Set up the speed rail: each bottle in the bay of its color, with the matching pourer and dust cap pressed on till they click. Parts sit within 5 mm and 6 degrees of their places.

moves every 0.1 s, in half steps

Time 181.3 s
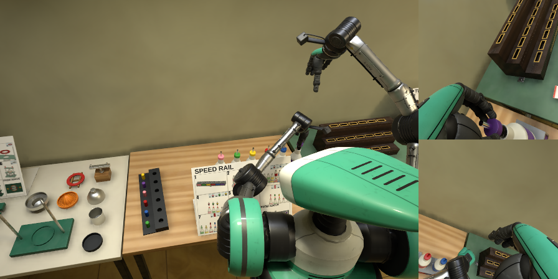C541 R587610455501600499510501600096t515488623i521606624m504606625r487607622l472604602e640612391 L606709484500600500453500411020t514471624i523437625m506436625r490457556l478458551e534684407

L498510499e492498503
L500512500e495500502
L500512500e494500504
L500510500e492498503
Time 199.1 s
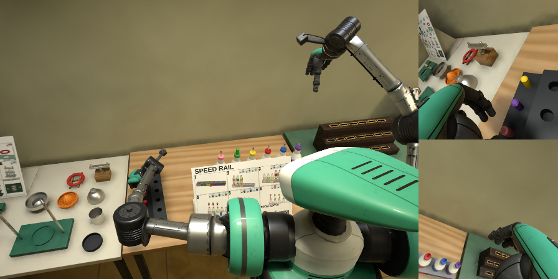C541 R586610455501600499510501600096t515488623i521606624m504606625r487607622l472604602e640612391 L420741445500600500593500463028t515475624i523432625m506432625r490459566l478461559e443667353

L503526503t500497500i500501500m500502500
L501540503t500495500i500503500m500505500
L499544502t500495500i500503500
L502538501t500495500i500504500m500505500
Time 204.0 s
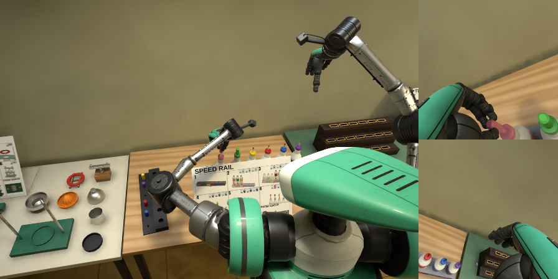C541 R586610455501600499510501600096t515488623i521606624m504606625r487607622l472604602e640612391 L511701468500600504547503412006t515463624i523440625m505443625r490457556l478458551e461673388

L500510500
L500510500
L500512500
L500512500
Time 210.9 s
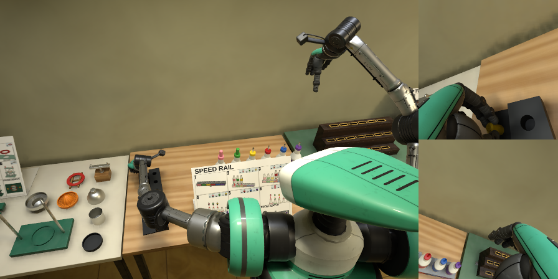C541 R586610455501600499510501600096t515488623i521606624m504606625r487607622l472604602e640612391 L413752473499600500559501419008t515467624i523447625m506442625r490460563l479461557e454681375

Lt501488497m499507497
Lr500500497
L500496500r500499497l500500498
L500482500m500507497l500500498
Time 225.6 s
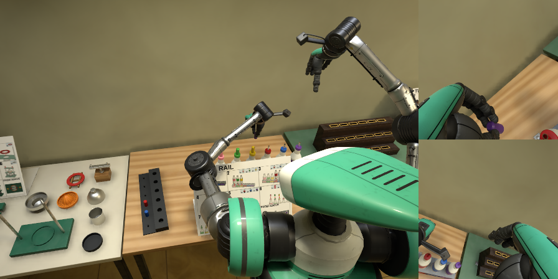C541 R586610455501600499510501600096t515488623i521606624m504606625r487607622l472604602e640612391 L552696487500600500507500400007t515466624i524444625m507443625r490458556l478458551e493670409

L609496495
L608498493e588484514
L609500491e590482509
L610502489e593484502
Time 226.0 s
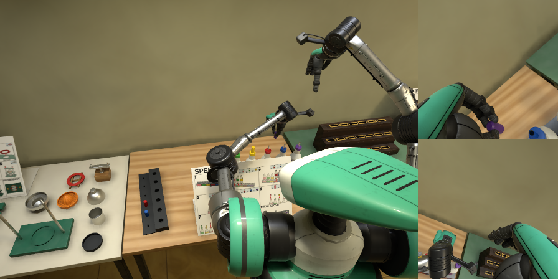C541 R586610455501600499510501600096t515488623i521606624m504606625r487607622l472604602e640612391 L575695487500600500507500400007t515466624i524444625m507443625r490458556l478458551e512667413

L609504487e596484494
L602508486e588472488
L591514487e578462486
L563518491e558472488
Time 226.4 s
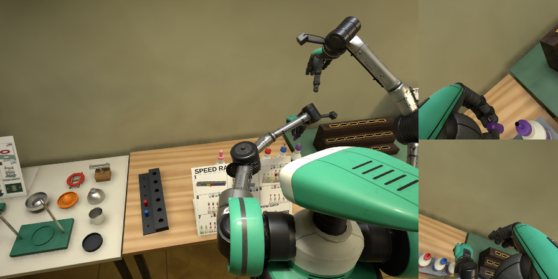C541 R587610455501600499510501600096t515488623i521606624m504606625r487607622l472604602e640611391 L598697485500600500507500400007t515466624i524444625m507443625r490458556l478458551e531661412

L538516493e536482492
L517510496
hold
hold
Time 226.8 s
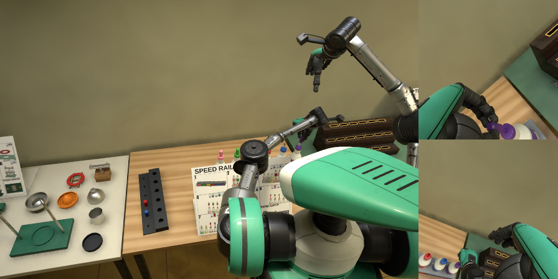C541 R586610455501600499510501600096t515488623i521606624m504606625r487607622l472604602e640611391 L605700483500600500507500400007t515466624i524444625m507443625r490458556l478458551e536659410

hold
L499500502
L499500506494500504500t501482493i498509497r500499500
L500500511489500506500
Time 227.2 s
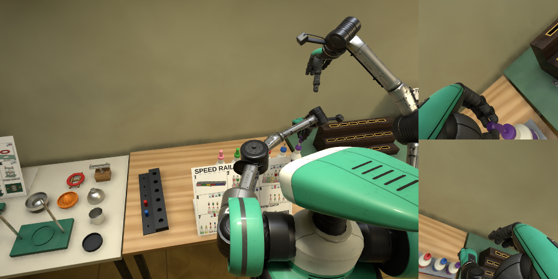C541 R586610455501600499510501600096t515488623i521606624m504606625r487607622l472604602e641611391 L605700484499600499507499400007t515466624i524444625m507443625r490457556l478458551e538659410

L501502507491500505500e534484487
L502508501
L500510500
L498512499
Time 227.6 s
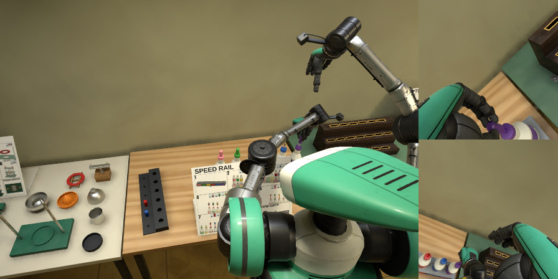C541 R587610455501600499510501600096t515488623i521606624m504606625r487607622l472604602e641611391 L605701485497600494507495400007t515465624i524444625m507443625r490457556l478458551e542657408

L497510501
L500510500
L500512500
L501512498
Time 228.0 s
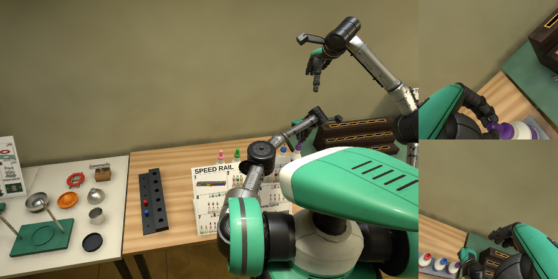C541 R587610455501600499510501600096t515488623i521606624m504606625r487607622l472604602e640611391 L605704485497600495507495400007t515465624i524444625m507443625r490457556l478458551e542658408

L500510500
L500510500
L500510500
L501510498
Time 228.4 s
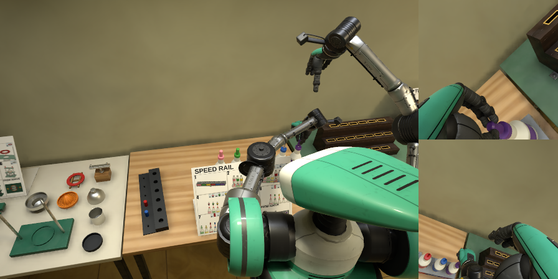C541 R586610455501600499510501600096t515488623i521606624m504606625r487607622l472604602e641611391 L605706485497600495507495400007t515465624i524444625m507443625r490457556l478458551e541660408

L500510500
L500512500
L498514499
L498516499
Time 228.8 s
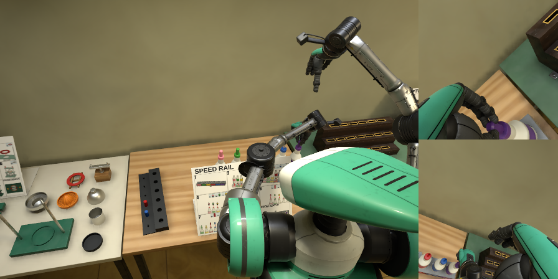C541 R586610455501600500510500600096t515488623i521606624m504606625r487607622l472604602e641611391 L605707485497600495507495400006t515466624i524445625m507443625r490457556l478458551e541660409

L500516500
hold
L499500502
hold
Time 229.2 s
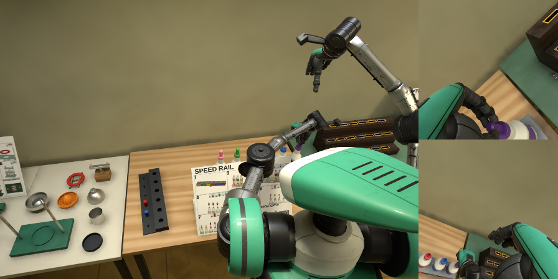C541 R586610455501600499510500600096t515488623i521606624m504606625r487607622l472604602e641612392 L605708485497600495507495400007t515466624i524445625m507443625r490457556l478458551e541660409

L500502500
L501504498500500500500
hold
hold
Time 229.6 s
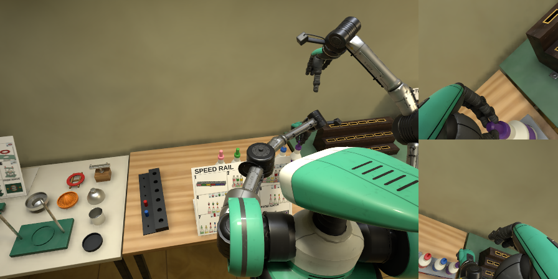C541 R586610455501600499510500600096t515488623i521606624m504606625r487607622l472604602e641611392 L605708485497600495507495400007t515466624i524445625m507443625r490457556l478458551e541660409

L498502499t501488496i499505498m499506497
L498500499t500497499i500501499m500502499
L500498500t500501500i500499500m500499500
L500494500t500501500i500498500m500498500
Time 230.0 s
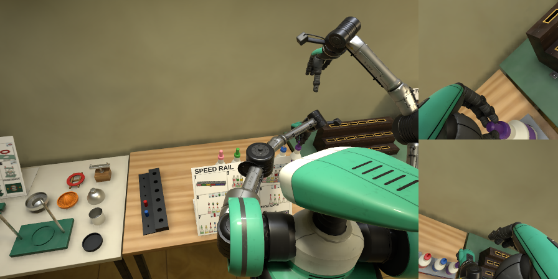C541 R586610455501600499510501600096t515488623i521606624m504606625r487607622l472604602e641611391 L605707485497600495507495400009t515467624i524444625m507443625r490457556l478458551e541660409

L500482500500496500500t500501500i500498500m500498500
L498468499500492500500t500502500i500498500m500498500
L489446495500484500500t500507500i500491500m500492500r500501502l500501501
L474432491500474500500t500508500i499489500m500491500r500503503l501503503
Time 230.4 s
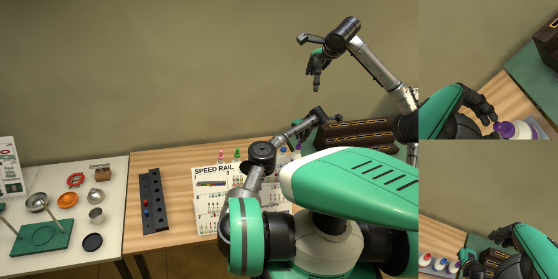C541 R587610455501600499510501600096t515488623i521606624m504606625r487607622l472604602e640611391 L605703485497600495511495401013t515469624i524442625m507440625r490457556l478458551e542657408

L445436487502470501500t500504500r500501505l501503505e460460515
L418452484501468503500i500496500r500501503e423464521
L395474485499468502500r500500502l500500505e407474523
L385492489497466501500r500499504
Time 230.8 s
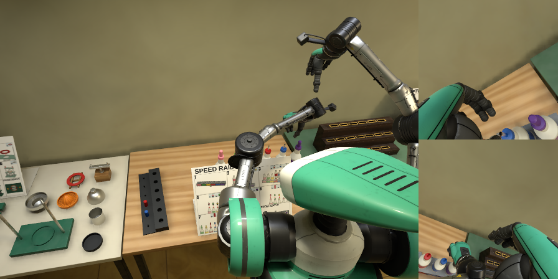C541 R587611455501600499510501600096t515488623i521606624m504606625r487607622l472604602e641612392 L589691481498600496535497407028t515475624i524432625m507431625r490459561l478461556e528651412

L383498497499466502500r500499504
L384512499499468502500r500500502l501500502
L387514505499468502500r500501501
L386518507497466501500r500501501e429506497
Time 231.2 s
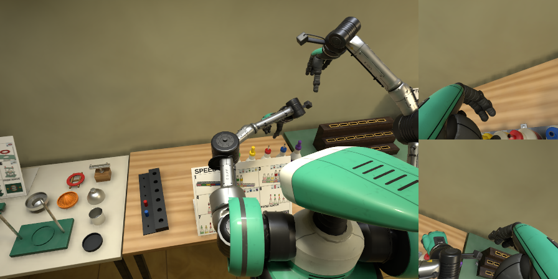C541 R587610455501600499510501600096t515488623i521606624m504606625r487607622l472604602e641611391 L565691481499600496557497418028t515474624i524432625m507431625r490459564l479461559e510652413

L386520511497466501500e433502493
L387520514499468502500r500501501
L389520515499468502500
L391524513499468502500
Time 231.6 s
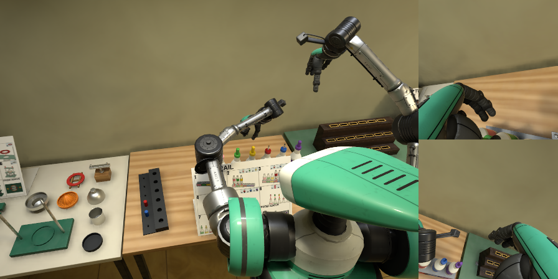C541 R586610455501600499510501600096t515488623i521606624m504606625r487607622l472604602e641611391 L541696483499600495575497434028t515474624i524432625m507431625r490460566l479461560e496654411

L391526513501468503500
L390528513502466501500
L390526513502466501500e460508487
L390528511500468500500e463506486
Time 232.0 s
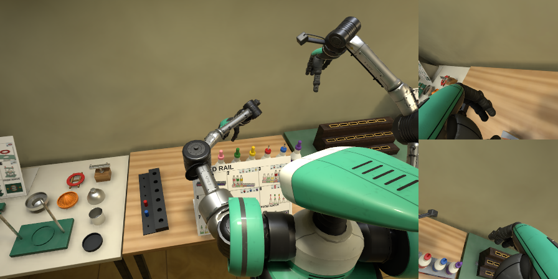C541 R586610455501600499510501600096t515488623i521606624m504606625r487607622l472604602e641611391 L517702485500600496589498454028t515474624i524432625m507431625r490460566l479461560e487657408

L392528507499468502500e467510486
L392532503501468503500e467514486
L392530498502468501500
L391532494502468501500
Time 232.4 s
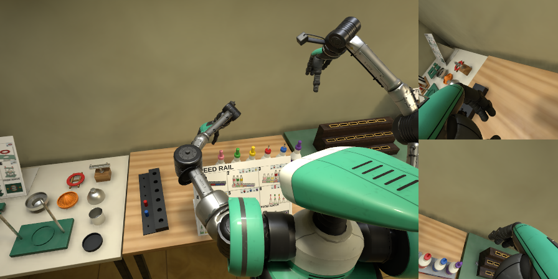C541 R587610455501600499510501600096t515488623i521606624m504606625r487607622l472604602e641611391 L494708485500600496597499476028t515474624i524432625m507431625r490460566l479461560e479659404

L395534486501466503500
L395536480501466503500
L398536473500468500500
L401536463502468501500e461508474
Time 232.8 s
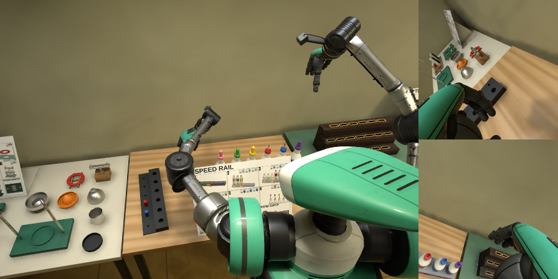C541 R586610455501600499510501600096t515488623i521606624m504606625r487607622l472604602e641611391 L474715481500600497600500498028t515474624i524432625m507431625r490460566l479461560e473663400

L405536452502468501500
L409536443502468501500
L415536434500468500500
L422536429499468502500
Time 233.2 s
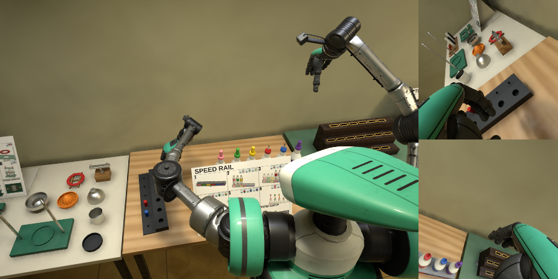C541 R586610455501600499510501600096t515488623i521606624m504606625r487607622l472604602e641611391 L452724468501600498597500524028t515474624i524432625m507431625r490460566l479461560e463666391

L430534421499466502500
L436534413500466500500
L442532409500468500500
L448530405500468500500
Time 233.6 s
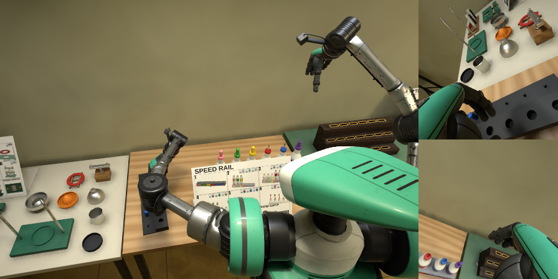C541 R586610455501600499510501600096t515488623i521606624m504606625r487607622l472604602e641611392 L439731450500600499588500547028t515474624i524432625m507431625r490460566l479461560e453668379

L454528401500468500500
L460528397500468500500
L465526401500466500500
L471522411500468500500
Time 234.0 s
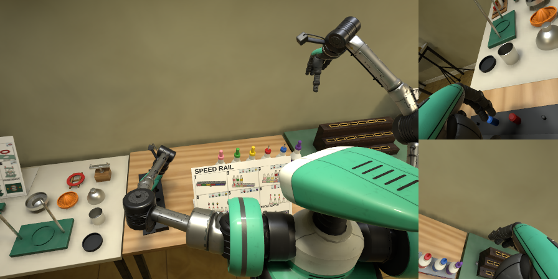C541 R586610455501600499510501600096t515488623i521606624m504606625r487607622l472604602e641611392 L430737429500600500574500567028t515474624i524432625m507431625r490460566l479461560e446667364

L480516430498474499500
L489510451498482499500
L495506476498490499500
L499502493
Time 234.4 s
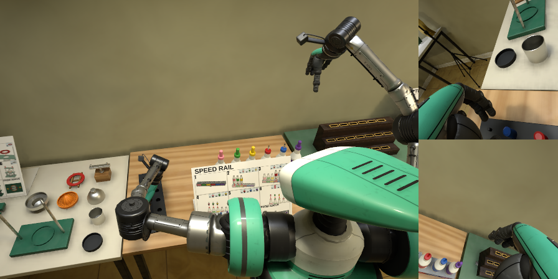C541 R586610455501600499510501600096t515488623i521606624m504606625r487607622l472604602e641611391 L428740417500600500564500577028t515474624i524432625m507431625r490460566l479461560e444666357

hold
hold
L498504505
L498510510502500501500
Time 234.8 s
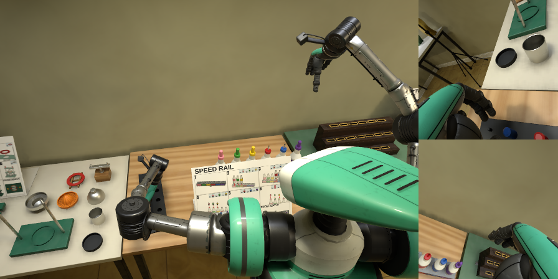C541 R586610455501600499510501600096t515488623i521606624m504606625r487607622l472604602e641611392 L427740418500600499564501577028t515474624i524432625m507431625r490460566l479461560e444666357

L499522508
L498530505t500499500i500502500m499502500
L498538504t500496500i500504500m499504500e504504515
L500538500i500504500m500504500
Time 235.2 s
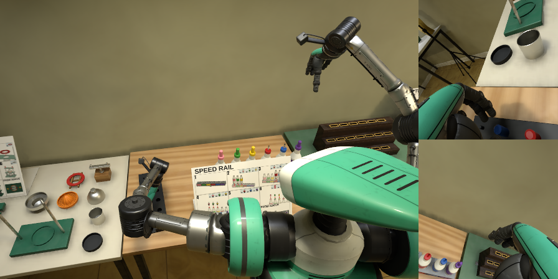C541 R586610455501600499510500600096t515488623i521606624m504606625r487607622l472604602e641611391 L427747419500600500564500577025t515473624i524433625m506433625r490460566l479461560e445667360

L500530500i500505500m500504500
L501520498t500497500i500505500m500504500
Li500505500m500504500
L500502500t500497500i500505500m500504500
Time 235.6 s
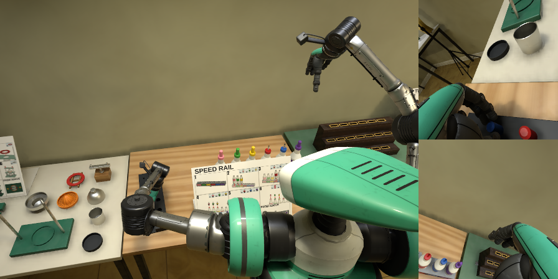C541 R586610455501600499510500600096t515488623i521606624m504606625r487607622l472604602e640612391 L427751419500600500564500577015t515469624i524439625m506438625r490460566l479461560e445669362

L500500500t500497500i500505500m500504500
Lt500497500i500505500m500504500
Lt500499500i500505500m500505500
Lt500501500i500506500m500499500
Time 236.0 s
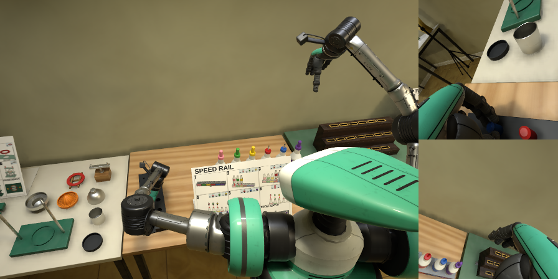C541 R586610455501600499510501600096t515488623i521606624m504606625r487607622l472604602e640612391 L427751419500600500564500577010t515468624i524445626m506442626r490460566l479461560e445669362

Lt501493498i499503498m500502498l500500499
Lt501484495i498504497m500505497r500500497l500500497
L500496500t501486496
L500482500500502500500r500500497
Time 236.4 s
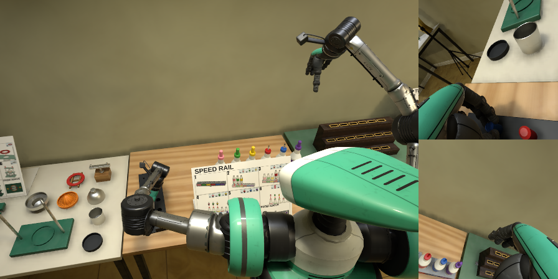C541 R586610455501600499510501600096t515488623i521606624m504606625r487607622l472604602e640612391 L427751419500600500564500577007t515466624i524445625m507442625r490460563l479461557e445668362

L500466500500506500500i499506498m499507497r500500497l501499497
L504448506500514500500t501488496
L509436519500520500500r500500497
L519436546500524500500t501487496r500499497l500500498
